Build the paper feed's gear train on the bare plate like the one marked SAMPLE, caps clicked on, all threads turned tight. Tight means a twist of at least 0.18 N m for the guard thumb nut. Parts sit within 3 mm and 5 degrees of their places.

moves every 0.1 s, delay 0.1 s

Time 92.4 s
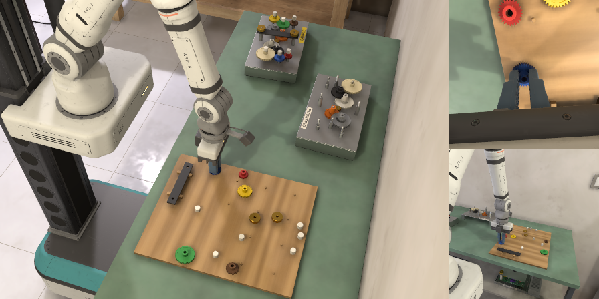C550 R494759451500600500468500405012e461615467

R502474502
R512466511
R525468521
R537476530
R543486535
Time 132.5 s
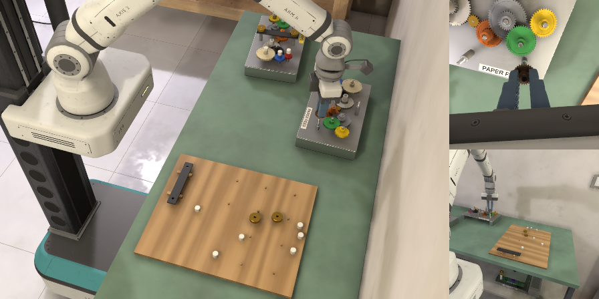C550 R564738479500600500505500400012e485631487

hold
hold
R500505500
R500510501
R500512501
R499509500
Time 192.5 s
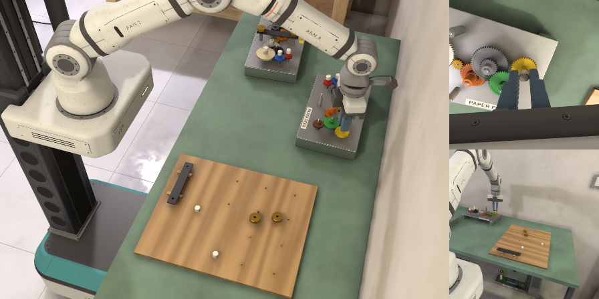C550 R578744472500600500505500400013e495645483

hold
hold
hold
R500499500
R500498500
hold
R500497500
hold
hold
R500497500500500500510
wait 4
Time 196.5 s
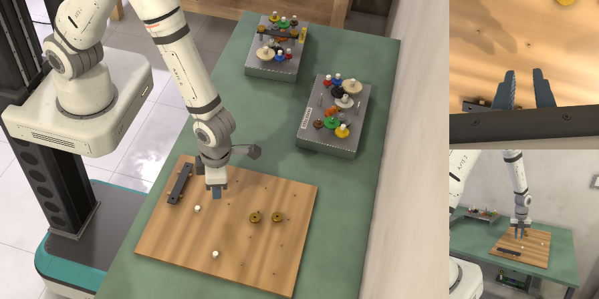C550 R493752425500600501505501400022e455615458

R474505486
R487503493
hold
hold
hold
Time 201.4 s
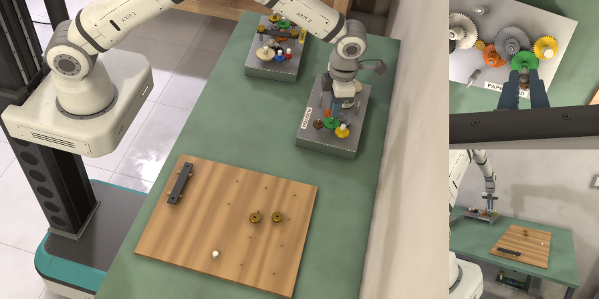C550 R573739480500600500504500400012e490637487

hold
R500504500
R499509500
R499510500
R500507500
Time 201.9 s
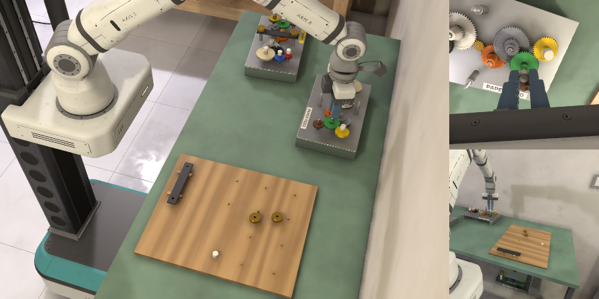C550 R572741480500600500505500400012e491638487

R500506500
R500506500
R500504500
hold
hold
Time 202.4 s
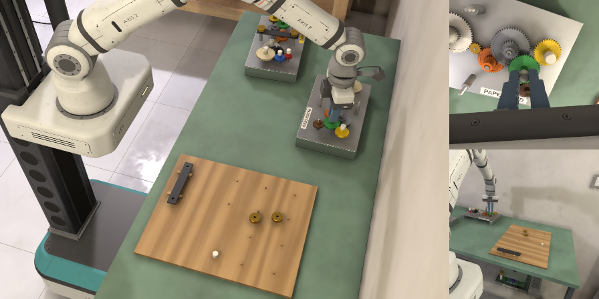C550 R572744480500600500505500400012e491640487

R500501500500500500510
R500501500500500500506
hold
hold
R499496500
R499490500
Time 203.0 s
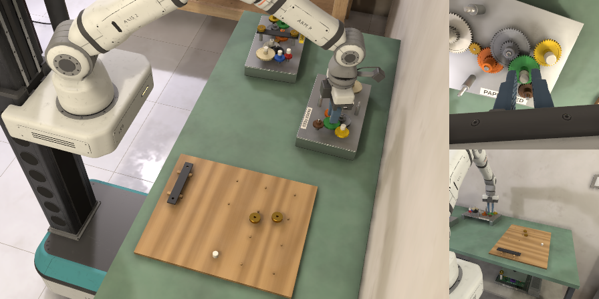C550 R573744480500600500505500400018e492640487

R500488500
hold
R500498500
hold
R500499500500500500482
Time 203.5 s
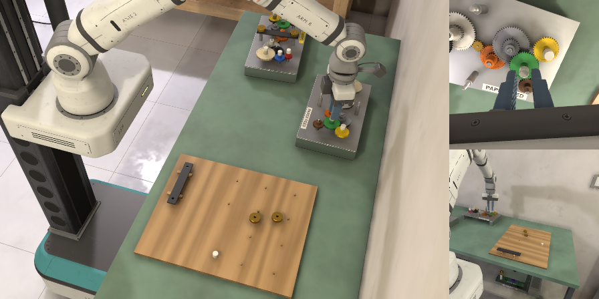C550 R572741480500600500505500400018e491638487

hold
hold
hold
hold
hold
hold
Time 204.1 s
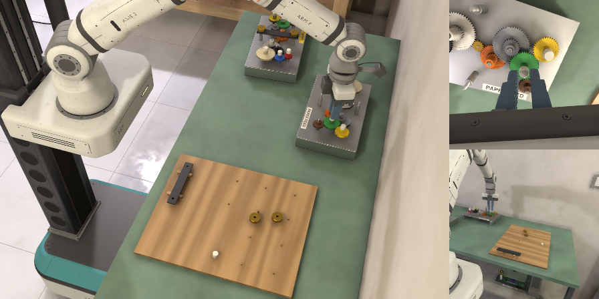C550 R572741480500600500505500400015e491638487

hold
hold
hold
R500504500
R500508500
R499512500
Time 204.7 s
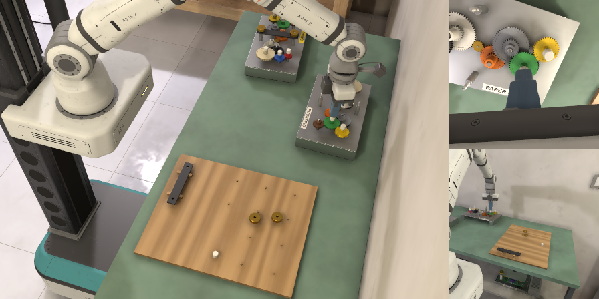C550 R573741480500600500505500400000e491639487

R499512500
R499517500
R499522500
hold
R499522500
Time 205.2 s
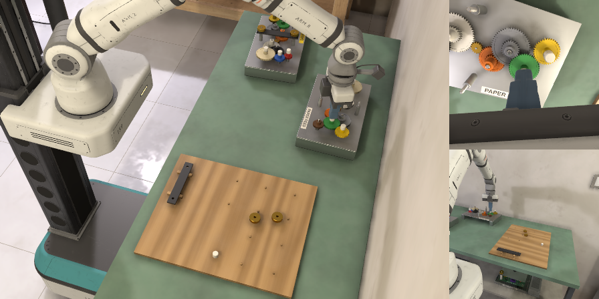C550 R573742480502600500505500400000e491639487

hold
hold
R499510500
R499499500500500502519
R499497500
hold
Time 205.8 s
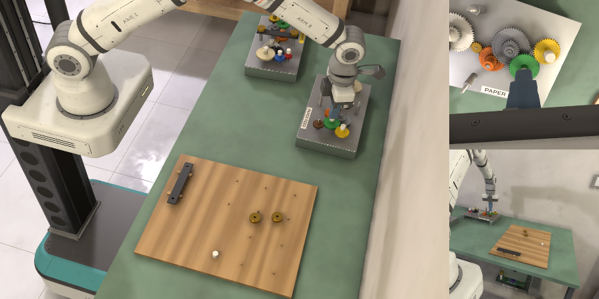C550 R573742480500600500505500400000e491639487

R500498500
hold
hold
R499500500
R499503500
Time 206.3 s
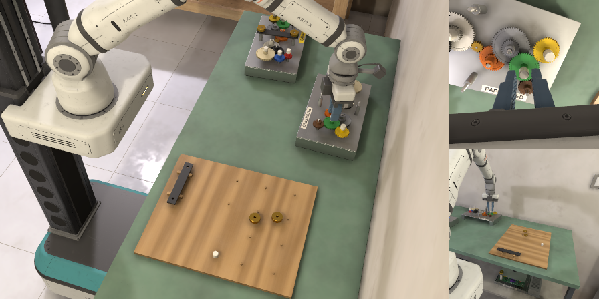C550 R572742480500600500505500400019e491639487

R500506500
R500506500
R500504500
hold
hold
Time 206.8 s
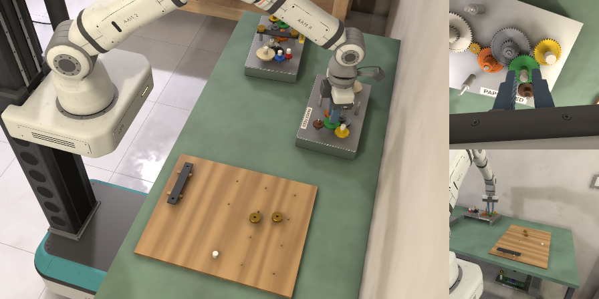C550 R572744480500600500505500400019e492640487

R500500500500500500481
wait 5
R500499500
hold
R500498500
hold
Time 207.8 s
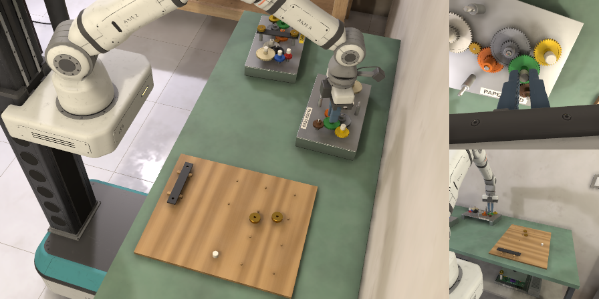C550 R572744480500600500505500400012e492640487

hold
R500497500501500500510
hold
hold
R499500500
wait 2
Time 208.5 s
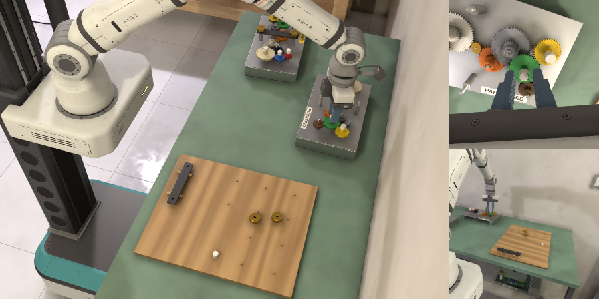C550 R573743480500600500505500400022e491640487

hold
R499489499
R496478496
R486477483
R474486469
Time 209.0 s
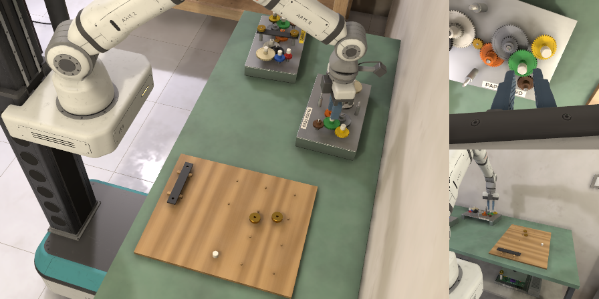C550 R571738479500600500505500400022e490637487

R467497460
R465504457
R464508457499500500500
R464509457
R464509457
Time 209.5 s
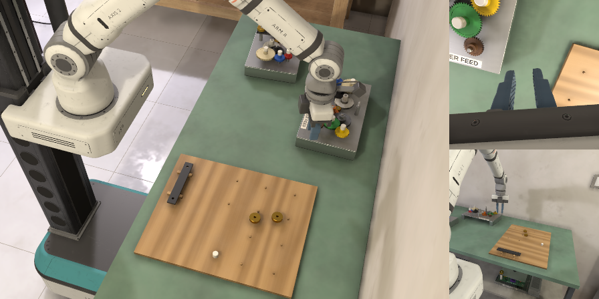C550 R556738461500600500505500400022e480628478

R464509457
R465509456
R465509457
R465509457
R464509457
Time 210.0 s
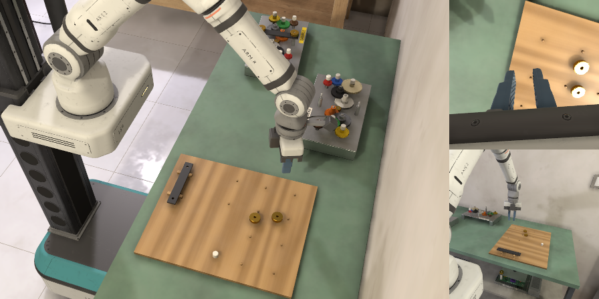C550 R536743436500600500505500400022e472624467

R464509457
R464509457
R464510457
R464510457
R464510457
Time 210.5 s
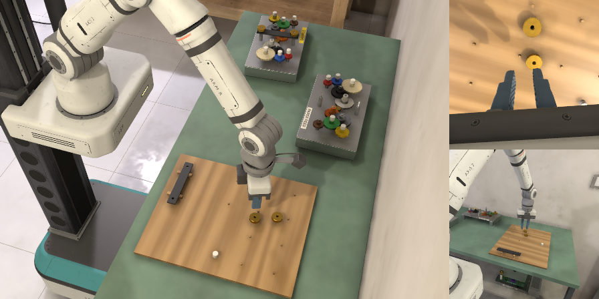C550 R517748414500600500505500400022e465623455

R464509457
R465508457
R467508459
R473507468
R481505478
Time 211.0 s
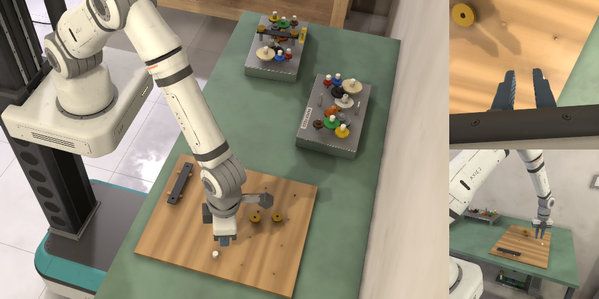C550 R499753393500600501505500400022e457626442

R491502489
hold
R500500500
hold
R500501500
R500506500
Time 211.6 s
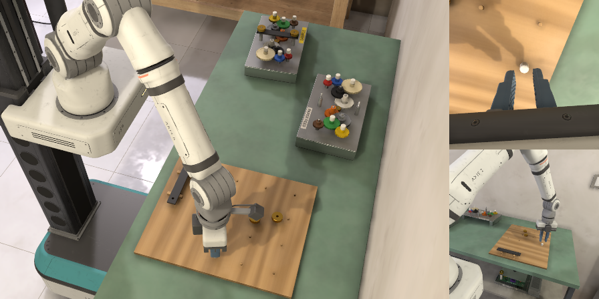C550 R495753389500600500505500400022e455627438

R500511500
R500514500
R500512500
R500508500
R500504500
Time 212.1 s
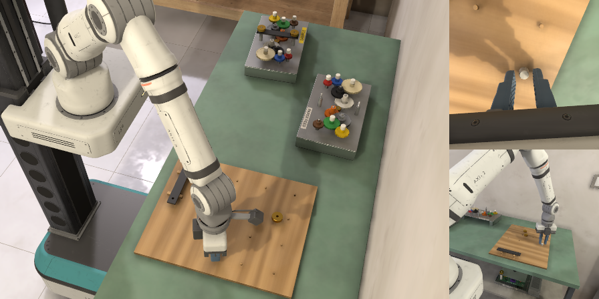C550 R495759389500600500505500400022e457630436

hold
hold
R500500500500501499478
hold
R500500500500500500500
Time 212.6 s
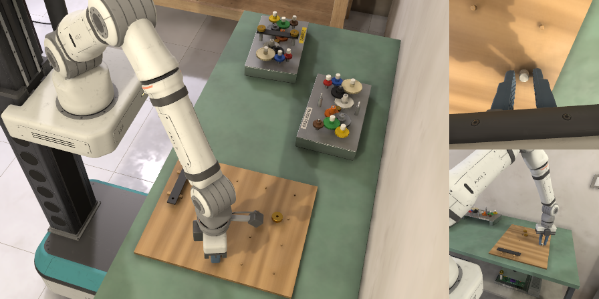C550 R495760389500600500505500400022e457631436

R500499500
hold
hold
hold
hold
R500487500
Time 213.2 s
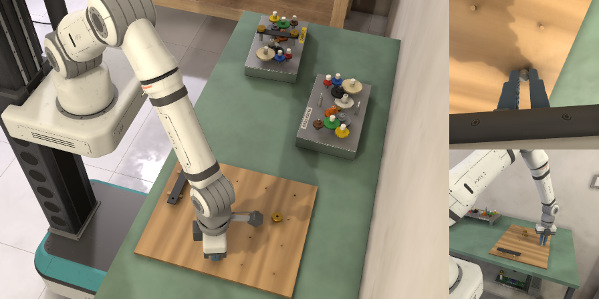C550 R495760389500600500505500400012e457631436

R502474503
R509466514
R519469527
R528477538
R533487545
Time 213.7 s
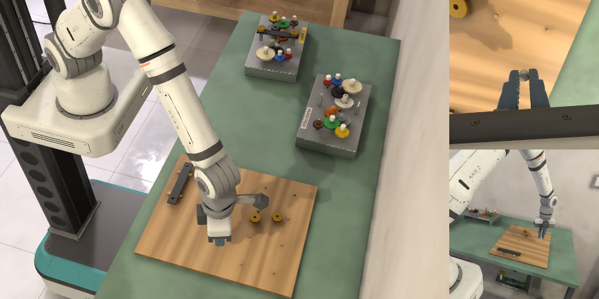C550 R499748394501600500505500400012e455624443

R535493547
R536493547
R535493548
R534493548
R535493548
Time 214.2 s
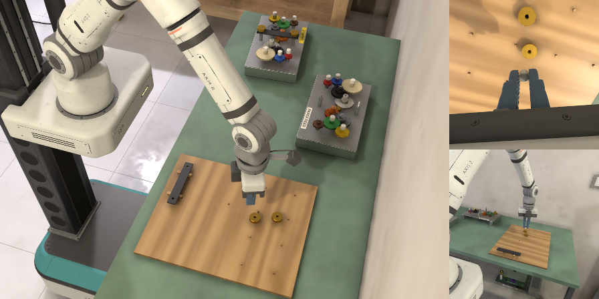C550 R515743415500600500504500400012e462620457

R535492547
R535492547
R535493547
R535493548
R535493548
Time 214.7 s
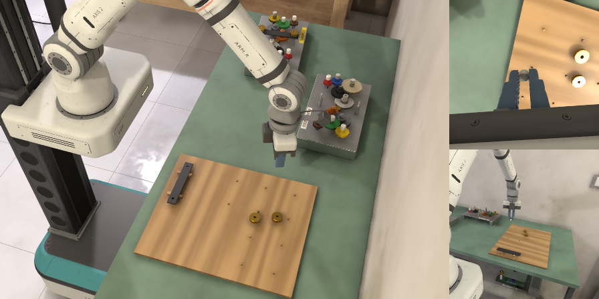C550 R535739442500600500504499400012e470621469

R534493548
R534494547
R535497547
R534500546
R529504540
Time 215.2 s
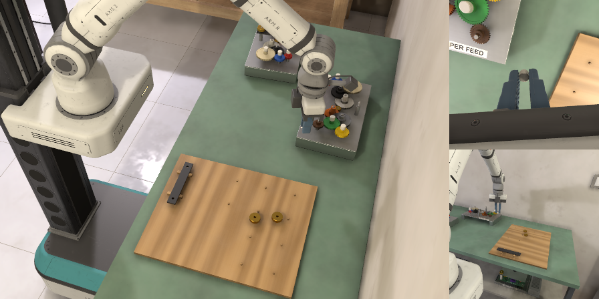C550 R554736466500600500504500400012e478625481

R523505531
R513505518
R504504506
hold
hold
